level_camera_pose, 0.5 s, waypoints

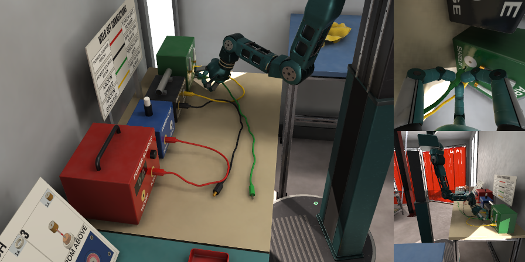R -31 891 1463, -63 57 53, -24 -79 56, 13, tips 0 -17 136, 10 6 135, -14 8 136. Base. Camera 943, -3 62 78, 100 5 0
R492723616437557553476421556013t500500500i500500500m500500500 B500500500

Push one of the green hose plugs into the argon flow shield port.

R492723616437557553476421556000t500506496i501500501m507492493
